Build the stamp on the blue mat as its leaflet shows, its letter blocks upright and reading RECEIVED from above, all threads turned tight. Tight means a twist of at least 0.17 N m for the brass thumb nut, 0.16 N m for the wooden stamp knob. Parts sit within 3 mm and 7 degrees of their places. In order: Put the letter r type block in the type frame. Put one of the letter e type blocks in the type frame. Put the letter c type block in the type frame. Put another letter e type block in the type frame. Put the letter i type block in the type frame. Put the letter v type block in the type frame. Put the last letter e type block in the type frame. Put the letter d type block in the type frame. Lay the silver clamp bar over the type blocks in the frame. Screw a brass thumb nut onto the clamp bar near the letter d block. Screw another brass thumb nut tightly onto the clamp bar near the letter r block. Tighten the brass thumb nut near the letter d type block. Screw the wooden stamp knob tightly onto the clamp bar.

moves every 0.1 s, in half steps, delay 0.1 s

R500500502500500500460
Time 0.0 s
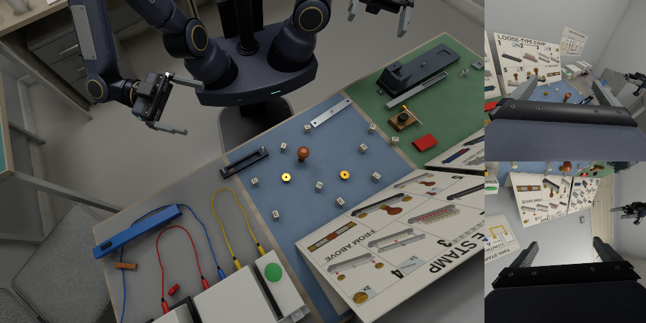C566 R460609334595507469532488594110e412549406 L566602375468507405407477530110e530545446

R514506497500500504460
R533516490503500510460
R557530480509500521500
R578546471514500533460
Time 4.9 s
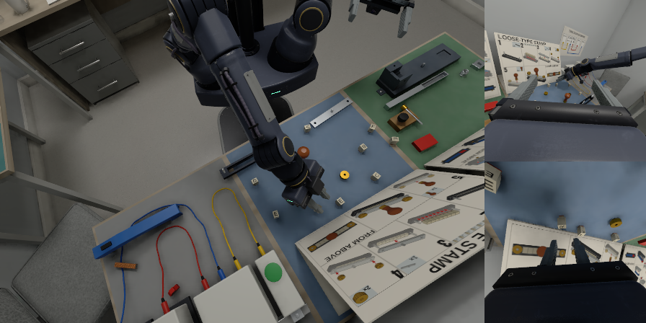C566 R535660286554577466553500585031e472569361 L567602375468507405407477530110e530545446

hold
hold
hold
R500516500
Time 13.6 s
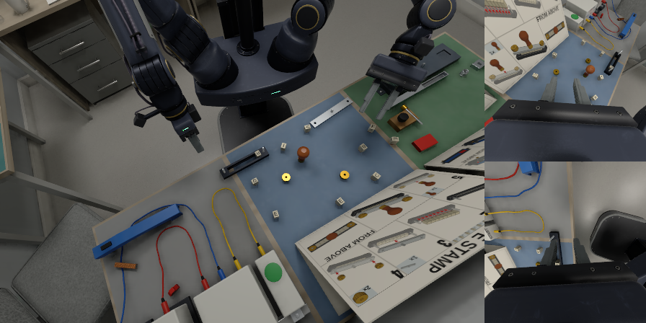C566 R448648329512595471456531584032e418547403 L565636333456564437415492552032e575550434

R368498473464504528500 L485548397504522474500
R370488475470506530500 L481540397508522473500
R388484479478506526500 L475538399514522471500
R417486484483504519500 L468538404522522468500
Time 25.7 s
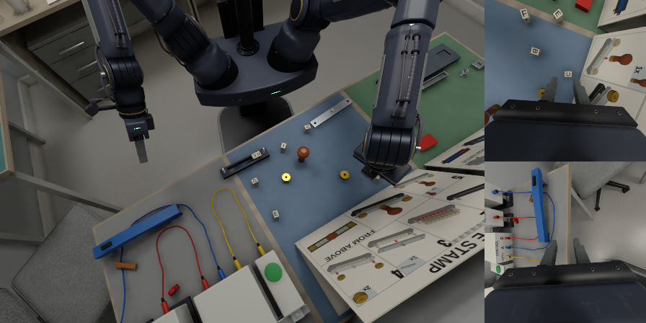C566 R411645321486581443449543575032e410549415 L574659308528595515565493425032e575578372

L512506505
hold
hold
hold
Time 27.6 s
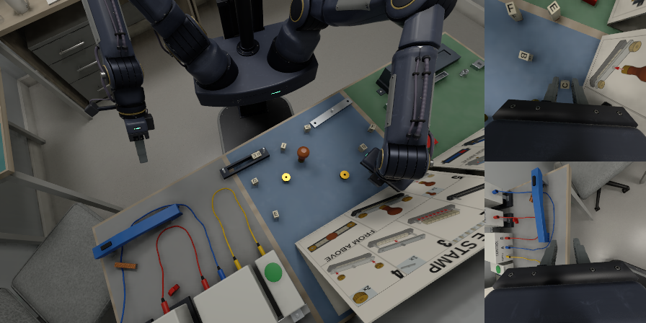C566 R411645321486581443449543575032e410549416 L578670309522595520567500426018e578584368

hold
L500486502
L500460502498498500500
L492436499492484499500
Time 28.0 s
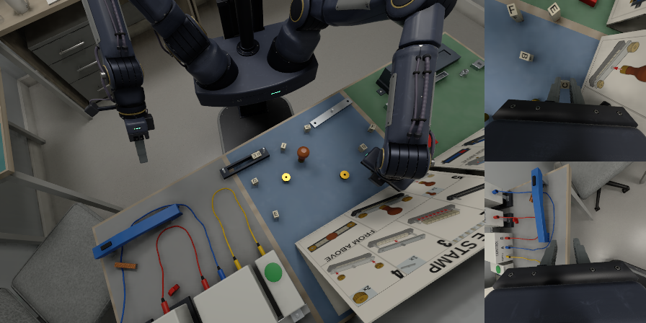C566 R411645321486581443449543575032e410549416 L578666309522596520568500426017e578583370

L480422493484460499500
L465424488476444500500
L451446483470440500500
L439466482470438502500
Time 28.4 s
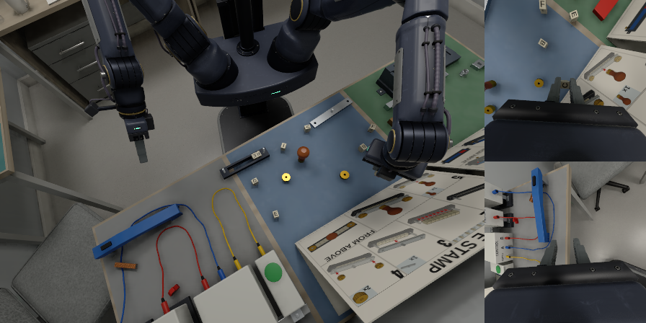C566 R411645321486581443449543575032e410549416 L573653306517598513587491451017e575576373

L431478481470438508500e487478515
L425484483471440514500e491480515
L423488489475440518500
L417488493480440523500
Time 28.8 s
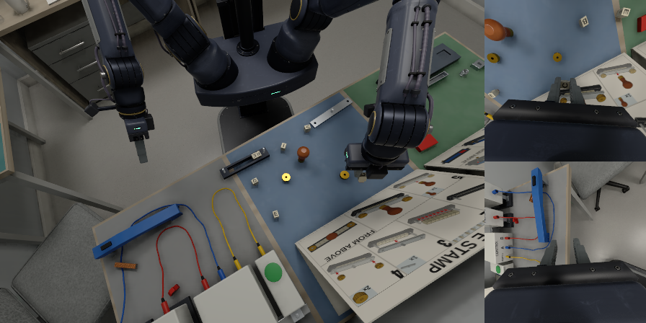C566 R411645321486581443449543575032e410549416 L557649302508600497600492497017e572570377

L416488498484440529500
L412488502488440533500
L412488506494442534500
L406488510500440536500
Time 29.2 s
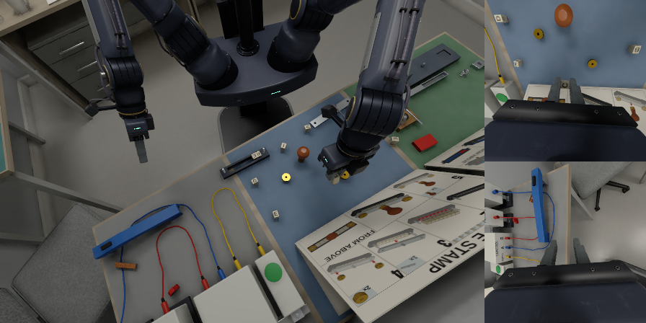C566 R411645321486581443449543575032e410549416 L538646302490599487590515541017e569566380

L409492512506442534500
L407496518512440529500
L407500524518438525500
L412500530523440520500
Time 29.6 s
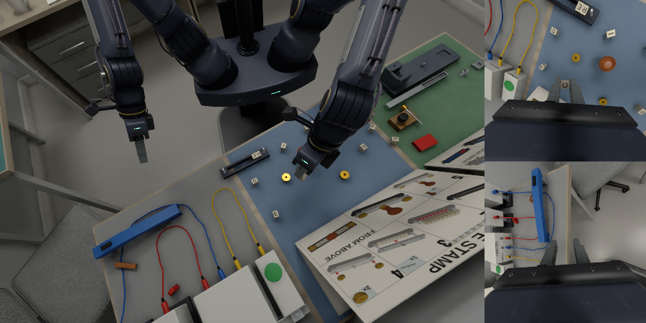C566 R411645321486581443449543575032e410549416 L518645305474595485558528577017e565563381

L412504538527440518500e463494492
L419506546529440512500e462492497
L423510553531438508500
L429516555532440506500
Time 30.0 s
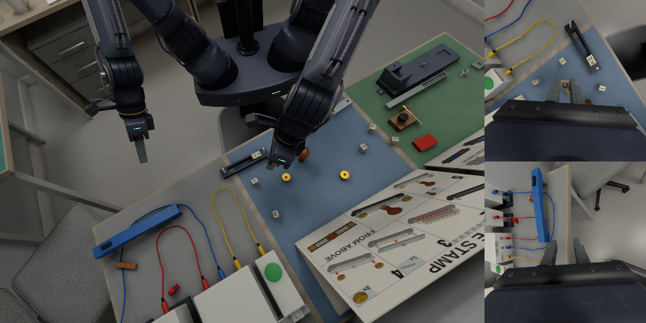C566 R411645321486581443449543575032e410549415 L499646314469595491514513598017e556561381

L437526552532440504500
L447542548530440504500
L464558536524446504500
L478566526518456505500
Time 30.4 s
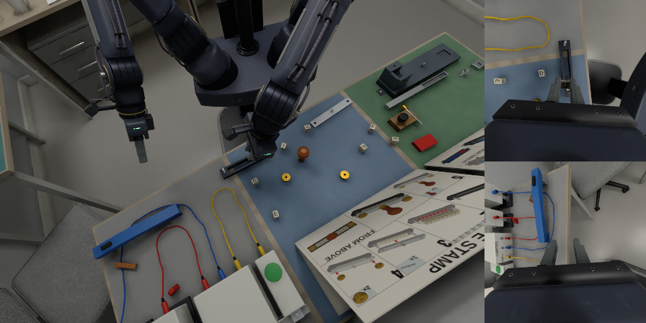C566 R411645321486581443449543575032e410549415 L486654324468595500470490595017e546560380

L491556511508476503500
L500540504
hold
hold
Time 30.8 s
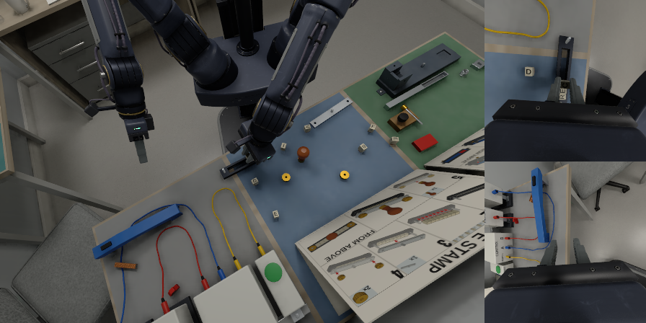C566 R411645321486581444449543575032e410549415 L484665326467594500456484588017e542563376

L500498502500500500500
hold
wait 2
L502498502
L504498502
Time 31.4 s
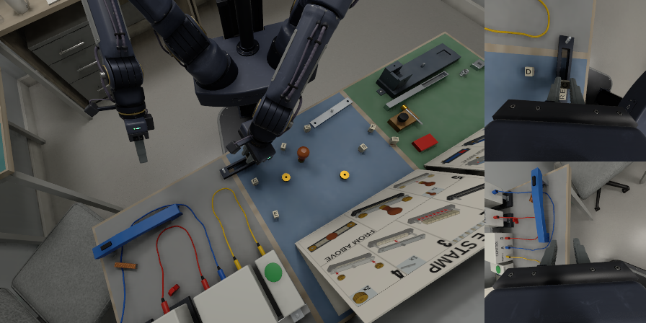C566 R411645321486581443449543575032e410549415 L484665326467594500456484588017e542563376

L506500502500502500500
L504506502
L502510502
L500510502
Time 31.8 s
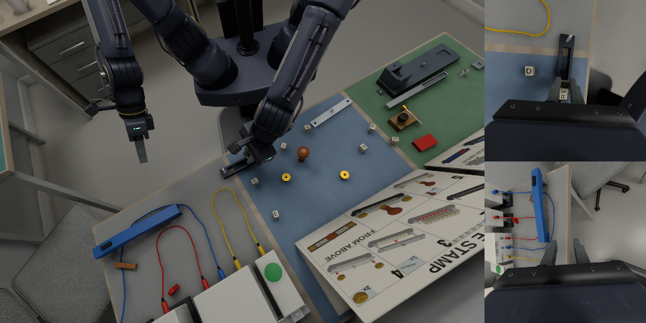C566 R411645321486581443449543575032e410549415 L485666326467594501456484589017e543564376

L502508502
L502504500
L502500500498500500500
L502498500496500500500
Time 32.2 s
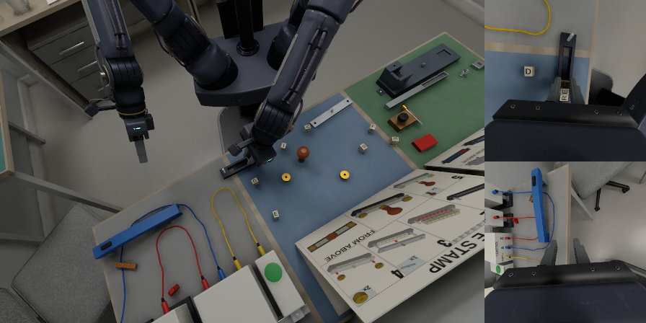C566 R411645321486581443449543575032e410549415 L485668326467594501456484589017e542564375

L502498500492500497500
L502500502488500495500
L500502502485500493500
L500502504483500491500
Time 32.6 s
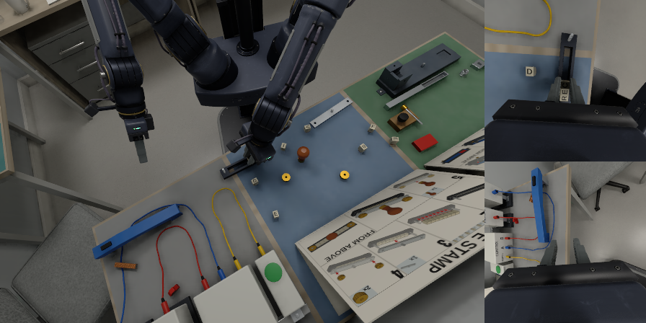C566 R411645321486581443449543575032e410549415 L485668326469595494456491589017e541563377

L502502504485500493500
L504504504
L504506504
L504506504
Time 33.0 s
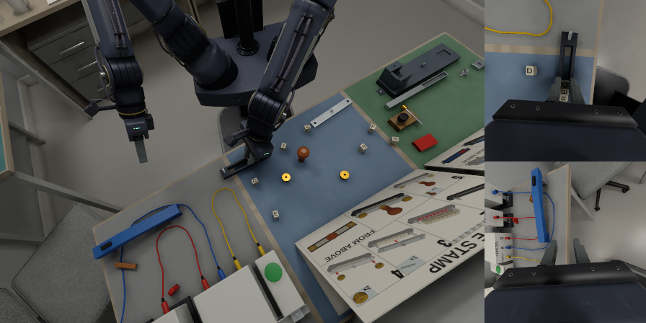C566 R411645321486581443449543575032e410549415 L485669326473595487456500590017e537561380

L504504504
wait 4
L502500502500500500515
hold
hold
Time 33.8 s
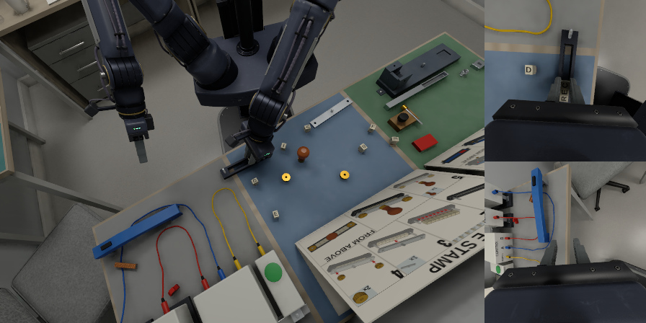C566 R411645321486581443449543575032e410549415 L486670326473595487456500590017e538561379

hold
L500498502
hold
L500494502
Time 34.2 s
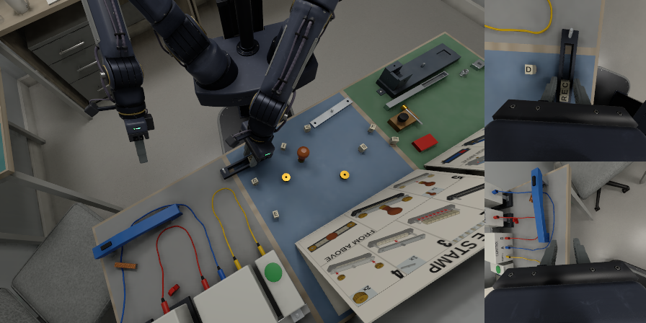C566 R411645321486581443449543575032e410549415 L486670326473595487456500590032e538561379

L502474502e511492509
L506452504498498500500e518482523
L529438510492486503500
L557434520486474507500
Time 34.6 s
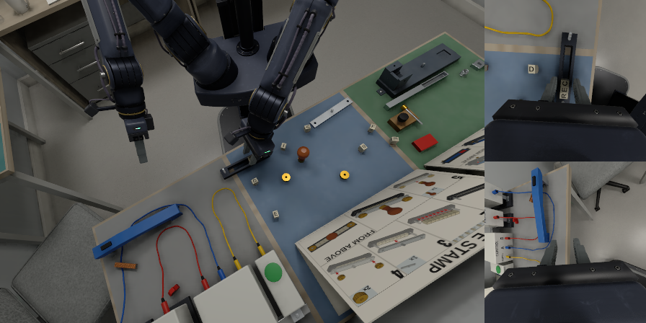C566 R411645321486581443449543575032e410549415 L486665326473595487455500589032e540559382

L586448528481470509500
L600466533479472511500
L611476535479472513500
L612482531481472511500
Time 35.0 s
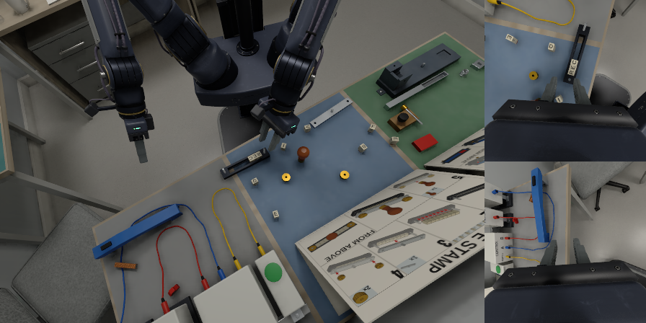C566 R411645321486581443449543575032e410549415 L503654331471590468438507578032e551549400

L614488526487470509500
L616492522490470507500
L619498516498470506500
L621504510505472508500
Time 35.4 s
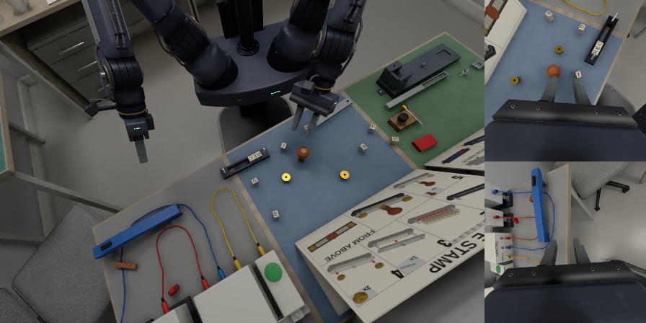C566 R411645321486581443449543575032e410549415 L528651337473584452422510561032e564547417

L619508504509474507500
L618510500512476505500
L620510498512478503500
L622510494510478501500
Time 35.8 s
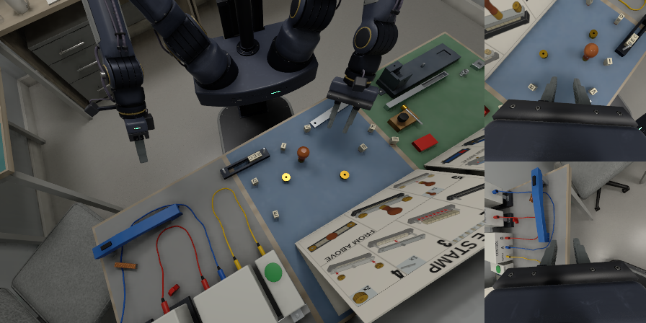C566 R411645321486581443449543575032e410549415 L553652338478585452411502545032e570548422

L618508492508476499500
L618510492504476498500
L610512493500476498500e523514480
L598518493498476498500e525516480
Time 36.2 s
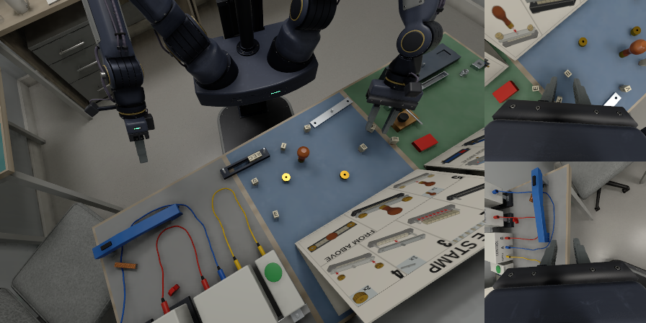C566 R411645321486581443449543575032e410549415 L580655336486588454404500529032e574550419

L572522495498478500500
L542524497496484500500
L518516499496490500500
hold
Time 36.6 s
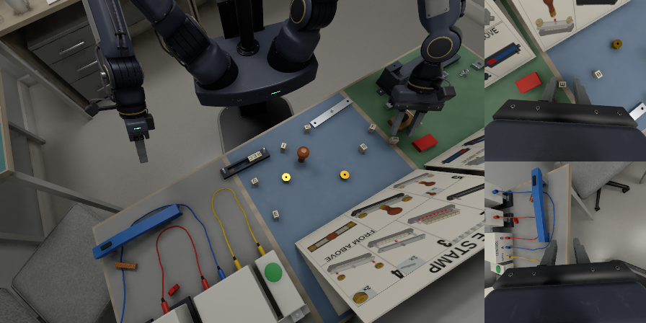C566 R412645321486581443449543575032e410549415 L596660334493587451401500513032e579554414

hold
L500498502500500498500
hold
hold
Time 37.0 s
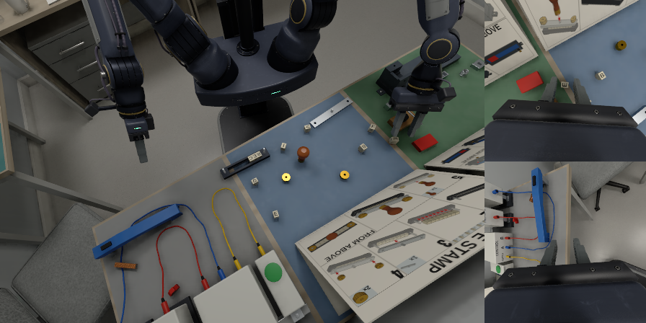C566 R411645321486581443449543575032e410549415 L597660334494587450401500512032e579554414

hold
hold
L498498500
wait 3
L498502502
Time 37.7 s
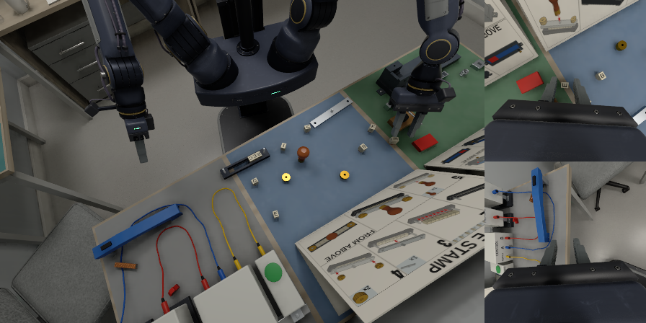C566 R411645321486581443449543575032e410549415 L596660334494587451401500512032e579554414

L498506502
L498508502
L500510502
L500510502
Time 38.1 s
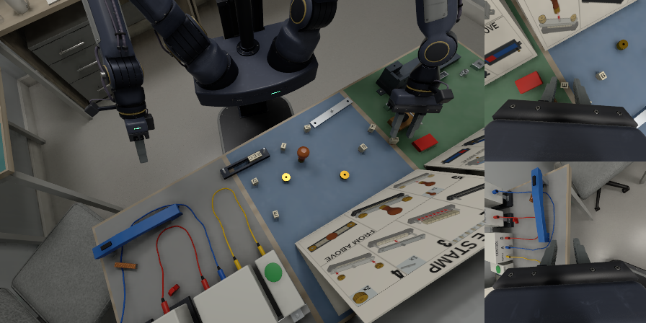C566 R411645321486581443449543575032e410549415 L596662334494587450401500512032e580554413

L498510500
L498510500
L498510502
L498510502500498500500
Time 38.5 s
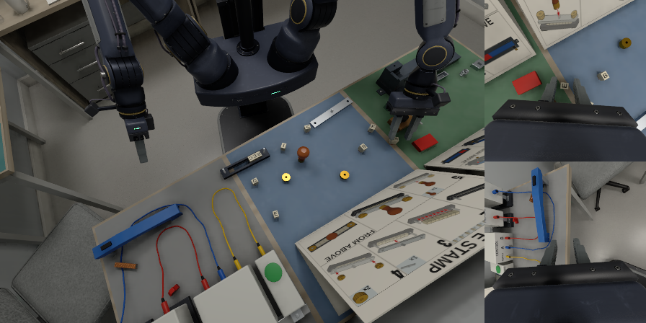C566 R411645321486581443449543575032e410549415 L596665333494587451401500512032e581555411

L500510502
L500510502
L500510502
L498510500
